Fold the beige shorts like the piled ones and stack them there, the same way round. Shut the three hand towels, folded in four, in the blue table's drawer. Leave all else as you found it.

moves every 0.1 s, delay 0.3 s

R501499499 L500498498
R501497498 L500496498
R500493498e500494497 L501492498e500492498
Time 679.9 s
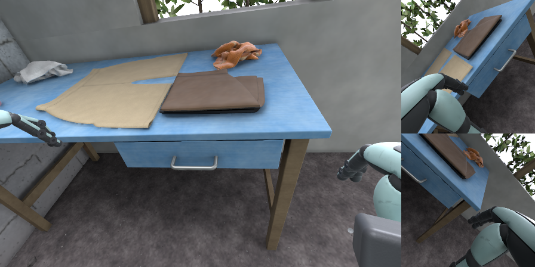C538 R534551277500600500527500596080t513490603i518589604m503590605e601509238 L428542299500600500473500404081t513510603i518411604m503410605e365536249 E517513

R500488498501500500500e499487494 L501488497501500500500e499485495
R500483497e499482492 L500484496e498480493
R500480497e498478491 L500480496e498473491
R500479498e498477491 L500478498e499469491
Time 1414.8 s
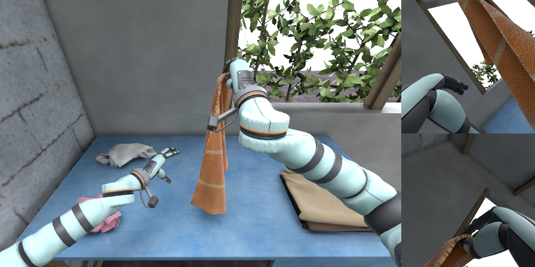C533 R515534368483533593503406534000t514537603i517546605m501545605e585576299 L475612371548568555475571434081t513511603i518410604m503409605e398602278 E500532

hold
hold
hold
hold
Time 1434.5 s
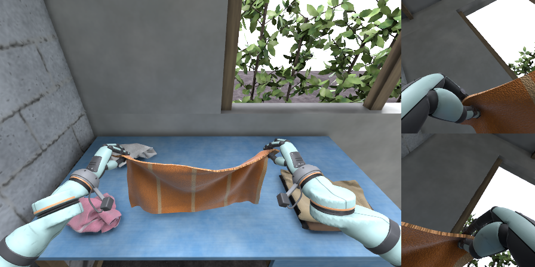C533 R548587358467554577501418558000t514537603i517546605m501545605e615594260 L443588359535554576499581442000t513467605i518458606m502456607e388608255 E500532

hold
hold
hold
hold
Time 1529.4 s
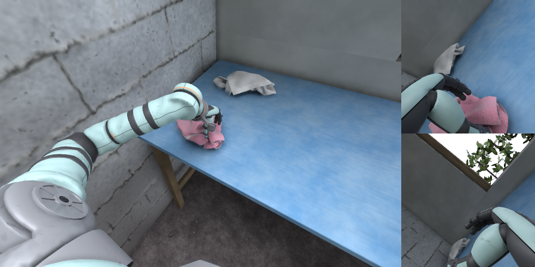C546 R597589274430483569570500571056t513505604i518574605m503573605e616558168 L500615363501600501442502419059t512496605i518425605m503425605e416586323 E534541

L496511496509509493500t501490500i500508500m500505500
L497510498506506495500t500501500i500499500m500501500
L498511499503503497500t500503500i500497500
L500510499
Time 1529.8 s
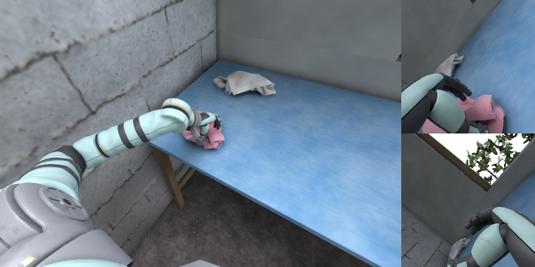C546 R597589274430483569570500571056t513505604i518574605m503573605e616558168 L499621362513598513431518430052t513492605i518429605m503427605e407590314 E534541

L500509500i500499500
L500509501
L501508501
L501505501
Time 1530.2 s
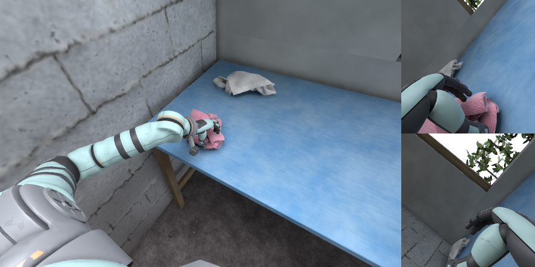C546 R597589274430483569570500571056t513505604i518574605m503573605e616558168 L499626362518597516429524434053t513493605i518428605m503428605e406593311 E534541

L500502501
L500500500
hold
hold
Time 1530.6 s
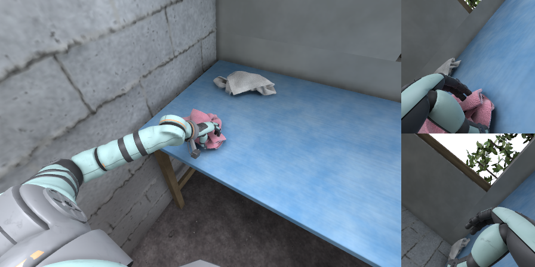C546 R597589274430483569570500571056t513505604i518574605m503573605e616558168 L499629363518597516429524433053t513493605i518428605m503428605e407594310 E534541

hold
hold
Lt500499500i500502500m500502500
Lt500496500i500505500m500505500
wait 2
Lt500498500i500503500
Lt501486498i499510499m500505499
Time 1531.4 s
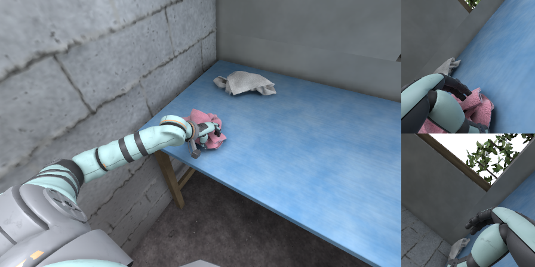C546 R597589274430483569570500571056t513505604i518574605m503573605e616558168 L499630363517597516429524433049t513492605i518431605m503430605e407595310 E534541

Lt500497500i500502500m500503500
Lt500496500i500504500m500505500
Lt500496499i500503499m500501500
Lt501478494i500515496m500507498
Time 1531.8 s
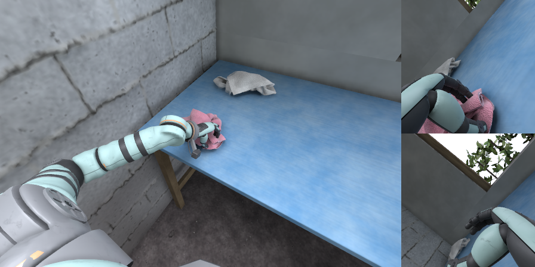C546 R597589274430483569570500571056t513505604i518574605m503573605e616558168 L499630363517597516429524433033t513483604i517438605m503435605e407595310 E534541

Lt504464486i499524492m501512497
Lt504463482i499525491m501514496
Lt504472484i499521491m501513496
Lt504473485i500523491m500510497
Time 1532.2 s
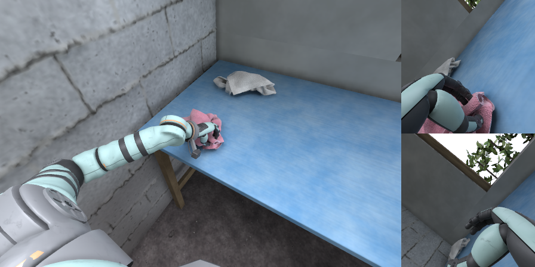C546 R597589274430483569570500571056t513505604i518574605m503573605e616558168 L499630363517597516429524433012t514469601i517448603m503441604e407595310 E534541

Lt505473484i501524490m500509497
Lt504472483i498525489m500510497
Lt504470481i497526487m500511496
L499499499500501500500m500511496
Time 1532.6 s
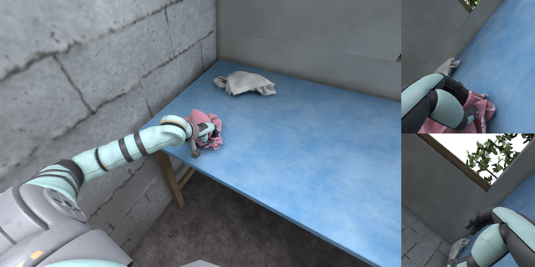C546 R597589274430483569570500571056t513505604i518574605m503573605e616558168 L499630363517597516429524433005t514466601i519449604m504448603e407594310 E534541

Lt504469481i498527487m500511496
Li498527486m500511495
Lt504468480i498528486m500512495
Li498528485
Lt505467479
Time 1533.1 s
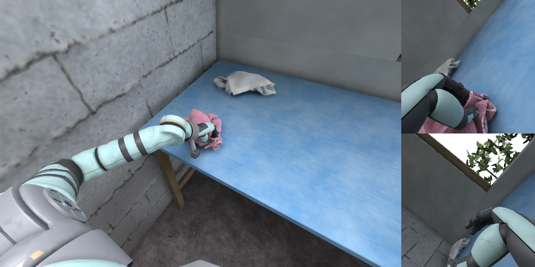C546 R597589274430483569570500571056t513505604i518574605m503573605e616558168 L499630363518597516429524434004t514466602i518449605m504449604e407594310 E534541

L500499500i498529485m501512495
L500496500
L500492499m500513494
L500487498t504466478i498529484
L501483498t504465478i498530484
L501482498
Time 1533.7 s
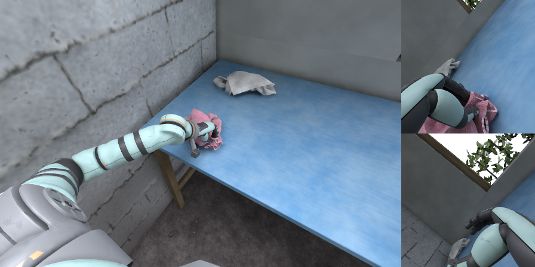C546 R597589274430483569570500571056t513505604i518574605m503573605e616558168 L499628363518597516429524434004t515466602i518450606m505451604e407594311 E534541

L501481498
L501481499t505464477i499531483m502513494
L501481498
L501482498
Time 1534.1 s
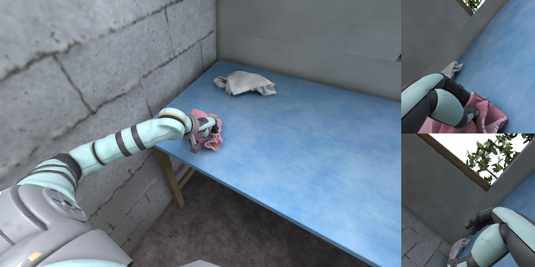C546 R597589274430483569570500571056t513505604i518574605m503573605e616558168 L500621363517597516429524434003t514466603i517450606m502451604e407590313 E534541

L501482498t505464476m499514493
L501481498
L501482499
L501486499t505463476i498532482
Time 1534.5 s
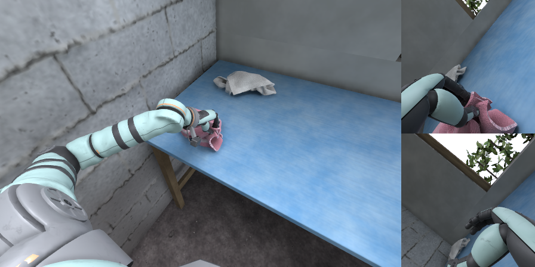C546 R597589274430483569570500571056t513505604i518574605m503573605e616558168 L501613362518597516429524434003t514466603i517450606m504451605e407587316 E534541

L500490499
L499494499
Li498532482
Lt506462475m504513493
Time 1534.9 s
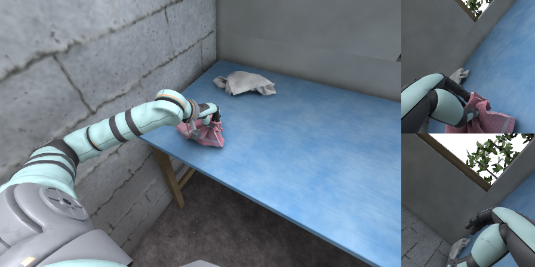C546 R597589274430483569570500571056t513505604i518574605m503573605e616558168 L501608362518597516429524434003t514466603i517450606m500453605e407584318 E534541

hold
Li498533482
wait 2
Li498533481m503514492
hold
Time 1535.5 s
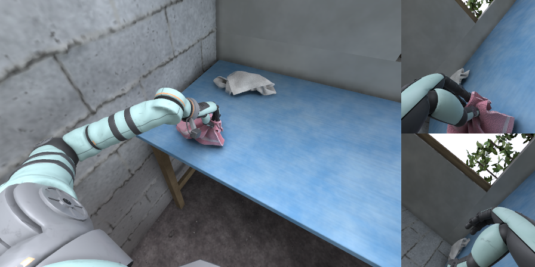C546 R597589274430483569570500571056t513505604i518574605m503573605e616558168 L501607362518597516429524434003t514466604i518450607m501452605e407584318 E534541

hold
hold
hold
hold
hold
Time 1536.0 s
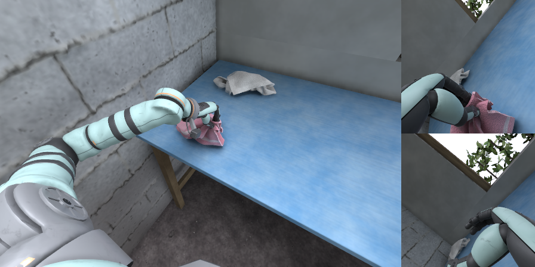C546 R597589274430483569570500571056t513505604i518574605m503573605e616558168 L501607362518597516429524434002t515466604i518450607m505452605e407584318 E534541

L500491499501500499500
L502483499502500498500
L503475498503501497500e502496503
L504469498504501496500
L506467498504501496500
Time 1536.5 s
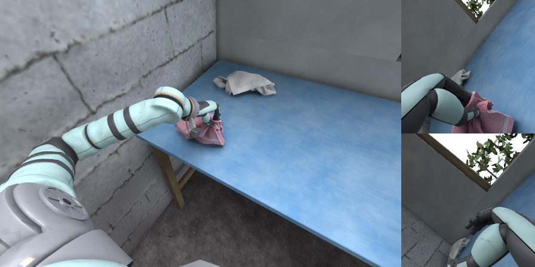C546 R597589274430483569570500571056t513505604i518574605m503573605e616558168 L502604362519597517429526434002t515466604i518450607m505452605e407582319 E534541

L507467497504501496500
L507467497504501495500
L508468497504501495500
L509469497504501496500
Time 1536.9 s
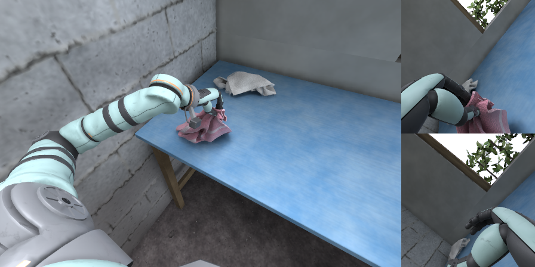C546 R597589274430483569570500571056t513505604i518574605m503573605e616558168 L505591361525594523430534437002t515466604i518450607m505452605e408579322 E534541

L509470496504502496500
L510471495504501495500
L510471495504501495500
L511471496503502496500
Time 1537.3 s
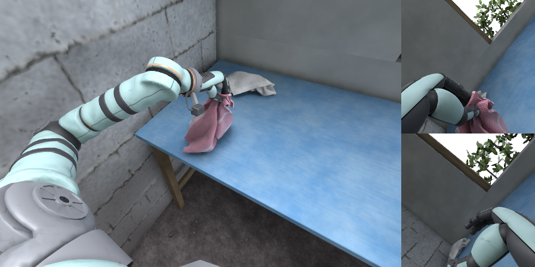C546 R597589274430483569570500571056t513505604i518574605m503573605e616558168 L509577360531591527431541441002t515466604i518450607m505452605e411575325 E534541

L512471496503503496500
L514472495503504496500
L515472494503504496500
L517472493503504496500e520496511
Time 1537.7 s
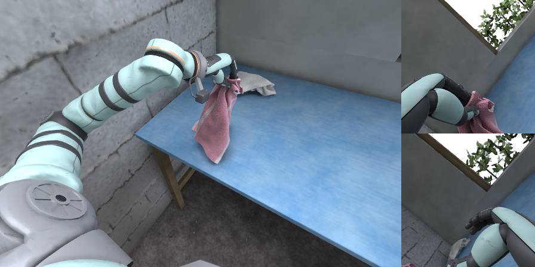C546 R597589274430483569570500571056t513505604i518574605m503573605e616558168 L514565358538588530432548445002t515466604i518450607m505452605e415571330 E534541

L518472493503505496500
L520473493503505495500
L520473492503504495500
L521474491503504496500
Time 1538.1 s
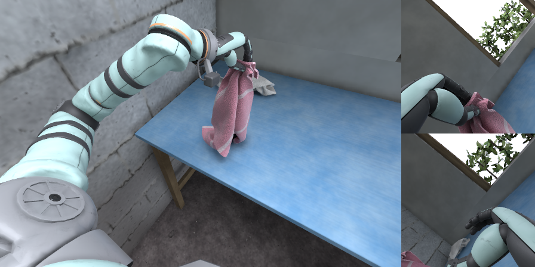C546 R597589274430483569570500571056t513505604i518574605m503573605e616558168 L522553356544584531431554451002t516466604i518450607m505452605e424567334 E534541

L521475491503504496500
L521476491503504495500
L520477491503504495500
L519479490503504496500
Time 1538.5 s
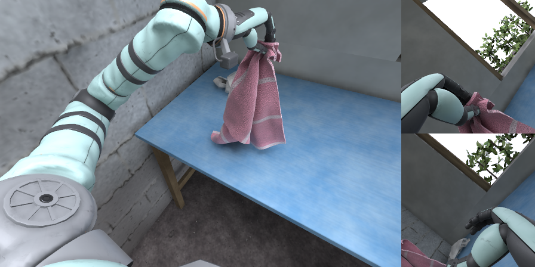C546 R597589274430483569570500571056t513505604i518574605m503573605e616558168 L532542352551580531432560458002t516465604i518450607m505452605e434564338 E534541

L518481490503504496500
L518482490502505496500
L517483491502505496500
L516484490502504497500
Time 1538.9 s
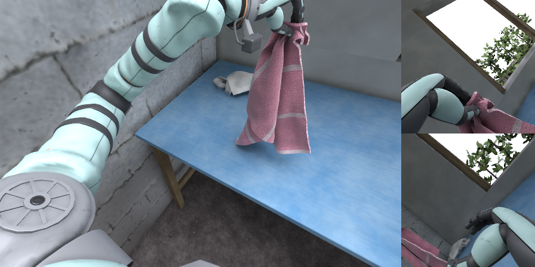C546 R597589274430483569570500571056t513505604i518574605m503573605e616558168 L542533348557576531433565464002t516465604i518450607m505452605e444561340 E534541

L516485490501504497500
L516485490501505497500
L516486490501505497500
L516487490501504497500
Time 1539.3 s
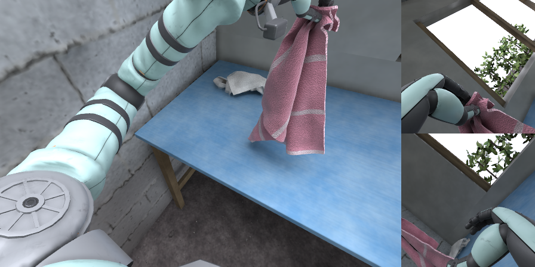C546 R597589274430483569570500571056t513505604i518574605m503573605e615558168 L550526344563573528434568470002t516465604i518450607m505452605e452558341 E534541

L516487490501504497500
L516487490501505497500
L515488489502505497500e519500497
L515490489502504498500
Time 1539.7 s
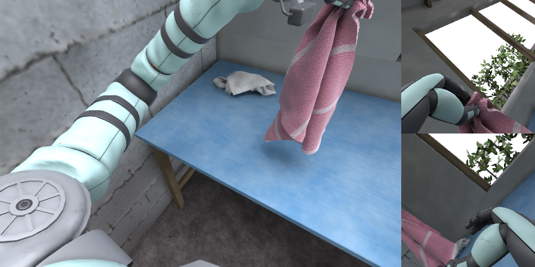C546 R597589274430483569570500571056t513505604i518574605m503573605e615558168 L558521340567570524434571475002t517465604i517450607m505452605e460556340 E534541

L514492490501504498500
L510493491501503498500
L506495494501502498500
L502497497
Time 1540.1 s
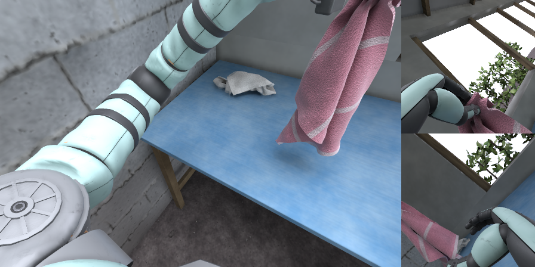C546 R597589274430483569570500571056t513505604i518574605m503573605e615558168 L565517335570568520435573481001t517465604i517450607m505452605e468554339 E534541

hold
hold
hold
hold
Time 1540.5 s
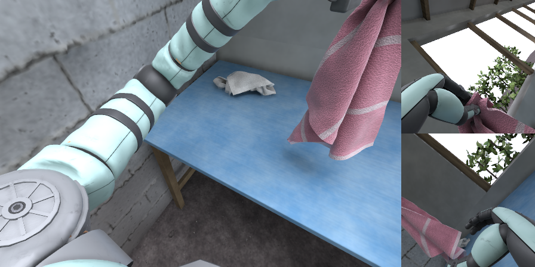C546 R597589274430483569570500571056t513505604i518574605m503573605e615558168 L568516334572567520435574483001t517465604i517450607m505452605e470554339 E534541

hold
L497498500
hold
hold
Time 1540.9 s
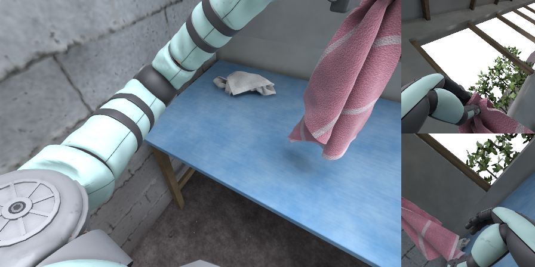C546 R597589274430483569570500571056t513505604i518574605m503573605e615558168 L568516334572567520435574483001t517465604i517450607m505452605e470554339 E534541

hold
hold
hold
hold
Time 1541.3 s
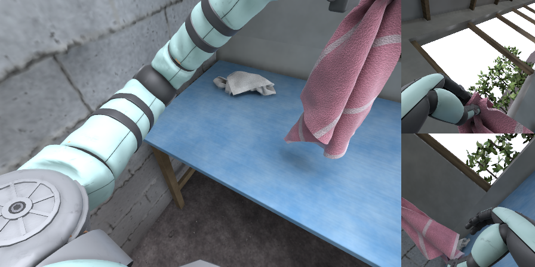C546 R597589274430483569570500571056t513505604i518574605m503573605e615558168 L567516334572567520435574483001t517465604i517450607m505452605e469554339 E534541

E488492
E462476
E429456
E403440
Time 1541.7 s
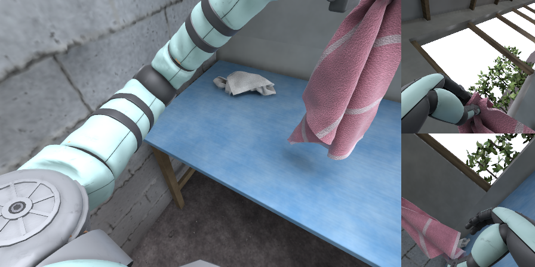C546 R596589275429483569570500572056t513505604i518574605m503573605e616558169 L566516334571567520435574482001t517465604i517450607m505452605e468554338 E534541

E394435
E405442
E435460
hold
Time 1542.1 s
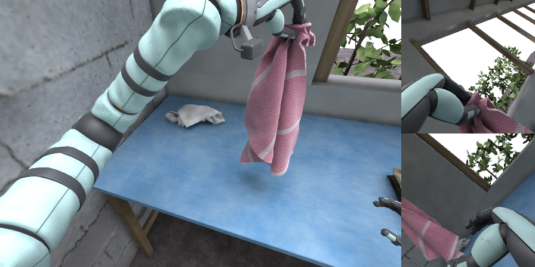C534 R574593304410483539540500592056t513505604i518574605m503573605e630562212 L525521349560567544446574460001t517465604i517450607m505452605e432559319 E513528

hold
hold
hold
hold
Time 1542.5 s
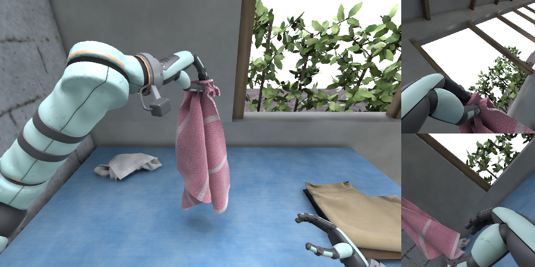C527 R555596318403483518519500598056t513505604i518574605m503573605e630565240 L497524351548567556456574450001t517465604i517450607m505452605e413562301 E500520

hold
hold
hold
hold
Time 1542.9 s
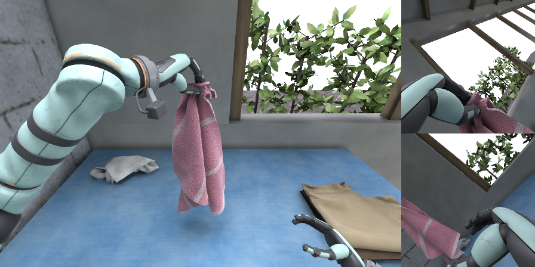C527 R555596318403483518518500598056t513505604i518574605m503573605e630565241 L497524351548567556456574449001t517465604i517450607m505452605e413562300 E500520

hold
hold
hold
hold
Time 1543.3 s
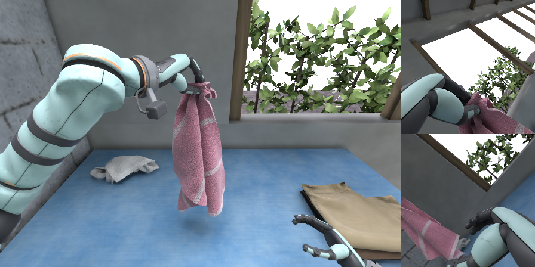C527 R555596318403483518518500598056t513505604i518574605m503573605e630565241 L497524351548567556456574449001t517465604i517450607m505452605e413562300 E500520

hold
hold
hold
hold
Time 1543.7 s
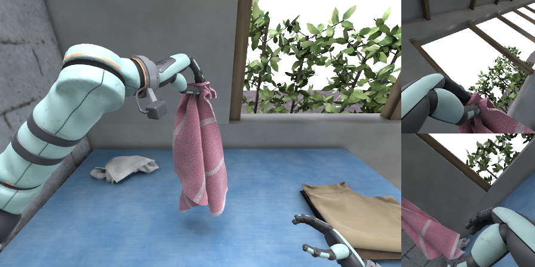C527 R555596318403483518518500598056t513505604i518574605m503573605e630565241 L497524351548567556456574449001t517465604i517450607m505452605e413562300 E500520

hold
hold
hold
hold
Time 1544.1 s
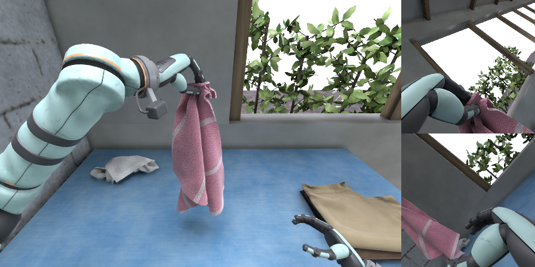C527 R555596318403483518518500598056t513505604i518574605m503573605e630565241 L497524351548567556456574449001t517465604i517450607m505452605e413562300 E500520

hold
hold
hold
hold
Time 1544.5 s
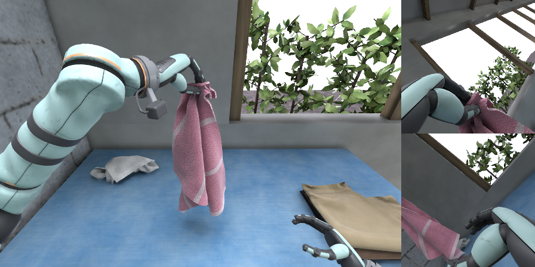C527 R555596318403483518518500598056t513505604i518574605m503573605e630565241 L497524351548567556456574449001t517465604i517450607m505452605e413562300 E500520

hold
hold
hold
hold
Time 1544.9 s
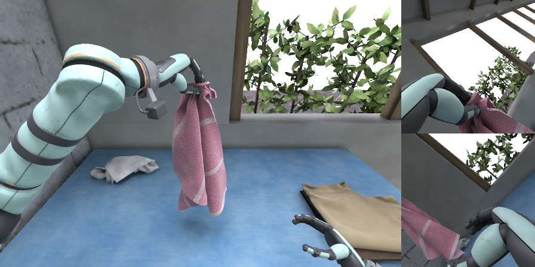C527 R555596318403483518518500598056t513505604i518574605m503573605e630565241 L497524351548567556456574449001t517465604i517450607m505452605e413562300 E500520

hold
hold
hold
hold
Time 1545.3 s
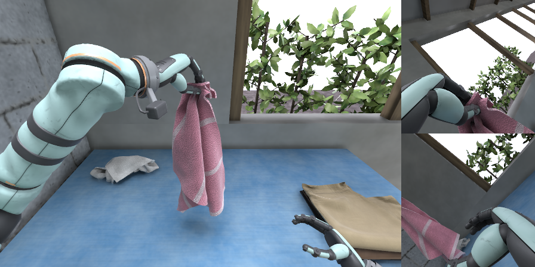C527 R555596318403483518518500598056t513505604i518574605m503573605e630565241 L497524351548567556456574449001t517465604i517450607m505452605e413562300 E500520

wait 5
R498498500 L498498498500502499500
R497499501500499500500 L498497498500504499500
R495499503500497500500 L498498498501506500500
R494499504500496499500 L497498498501508500500
R494500504500496499500 L497498498500509500500
R494499504500496500500 L497497497500509500500
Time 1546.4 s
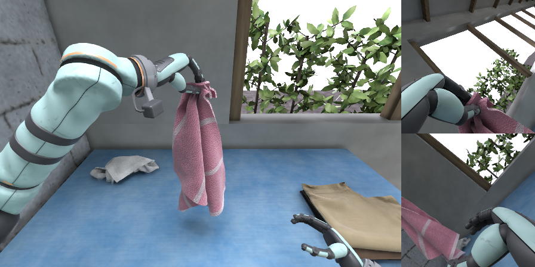C527 R554597319403482516516500599056t513505604i518574605m503573605e629566242 L497523351552567554454575452001t517465604i517450607m505452605e412562300 E500520

R494499504500496500500 L497497498500508500500
R494499504500495499500 L497497498500508500500
R494500504500495499500 L498498498500509500500
R494500505500496499500 L498498497500509500500
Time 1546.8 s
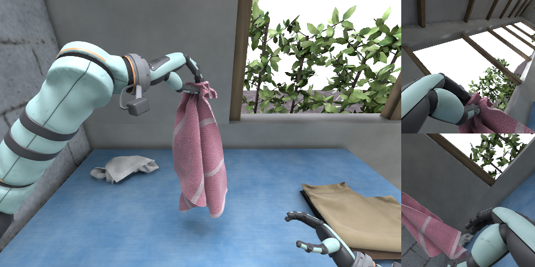C527 R552597322402483510510500600056t513505604i518574605m503573605e628568245 L496523350558567546447574458001t517465604i517450607m505453605e410562299 E500520

R494499505500496500500 L497497498500508499500
R494499504500496500500 L497497498501508499500
R494499504500496499500 L498498497501509500500
R494499504500496499500 L498498498500509500500
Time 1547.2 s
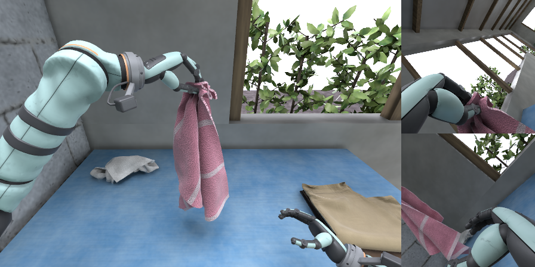C527 R549598324401483502503500600056t513505604i518574605m503573605e627569249 L496523350564567538443574465001t518465604i517450607m505453605e410562299 E500520

R494499504500496500500 L498497498500509500500
R494500504500496500500 L498497497500508500500
R494500504500496499500 L498498497500508500500m499513493
R494499504500496499500 L497498498500508500500
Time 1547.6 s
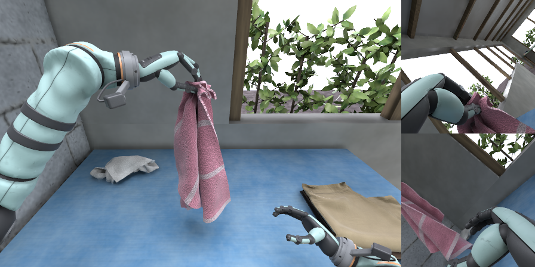C527 R547598326401484496496500600056t513505604i518574605m503573605e626569253 L495522349568567530438574474001t518465604i517450607m505453605e411563300 E500520

R494499504500496499500 L498497498500509500500
R493499504500496500500 L498497498500509500500
R494499505500496500500 L498498498500508500500i498533481
R494499504501496499500 L498498498500508500500
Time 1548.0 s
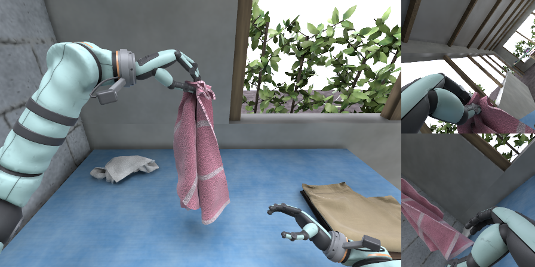C527 R545599328402485490490500599056t513505604i518574605m503573605e624570257 L495522348571567520436574482000t518465604i517450607m504454604e414562301 E500520

R494499504501496499500 L498498498500509500500
R494500504500496500500 L498497497500509500500
R494499504500496500500 L498497497500508500500
R494499504500496499500 L498498498500508500500
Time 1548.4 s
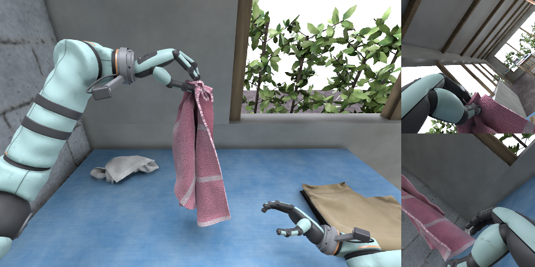C527 R542599330403485483483500599056t513505604i518574605m503573605e621571261 L494522348573567511434574490000t519465604i517450607m504455604e417561302 E500520

R494500504500496499500 L498498498500508500500
R493499504500496499500 L498497498500508500500
R494499504500496499500 L498497497500509500500
R494499504500496500500 L499498497501508500500
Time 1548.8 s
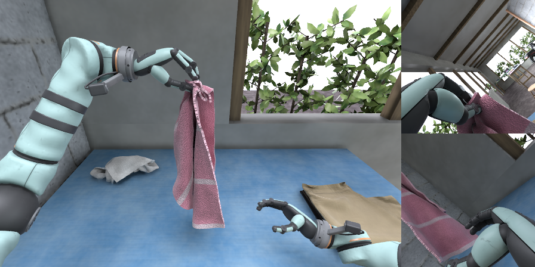C527 R540600332404485477477500597056t513505604i518574605m503573605e619571265 L494521347574567501433574499000t519465604i517451607m504455604e420559303 E500520

R495499503500497500500 L499498498500506500500
R497499502 L498498498500504500500
hold
hold
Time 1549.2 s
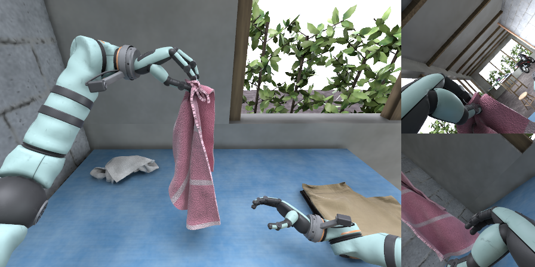C527 R538600334405486471471500596056t513505604i518574605m503573605e616572269 L494521347574567492434575507000t519465604i517451607m504455604e424556303 E500520

hold
hold
R499498499500499500500 L499498499500501500500
hold
